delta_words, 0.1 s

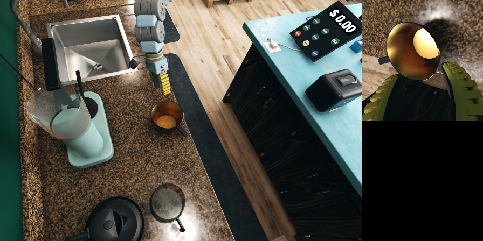R -4 673 489, 21 90 -38, -56 43 71, 53. Base. Camera 857, 10 88 46, 99 -11 0

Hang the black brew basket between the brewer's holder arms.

R left 5 down 20 away 5 tipnear 1 cw 7 tipright 3 close 1
